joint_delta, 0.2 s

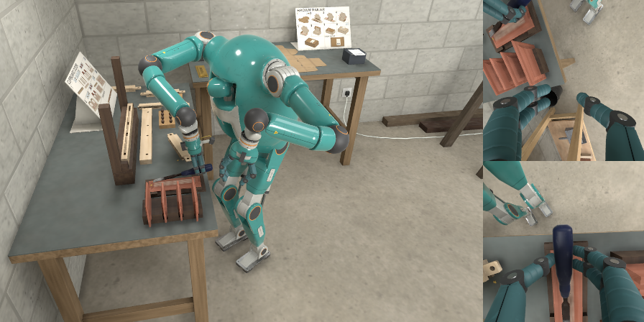R joints 107 14 -92 84 101 -68 26, 363 137 836, -14 7 -99, 47 88 0, 20, tips 0 -19 145, 12 19 146, -12 18 146. L joints 19 74 15 117 88 -98 -20, 394 392 952, 18 -22 -96, -61 74 -28, 39, tips 0 29 145, 12 -27 146, -12 -28 146. Torso joints 454. Base. Camera 1013 1153 1703, -53 -63 -57, -77 64 1

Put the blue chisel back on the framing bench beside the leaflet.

R528540506567517498529485t500526488i500476490m500476489 L500499498499499500499499t500501500i500500500m500501500 B500500500
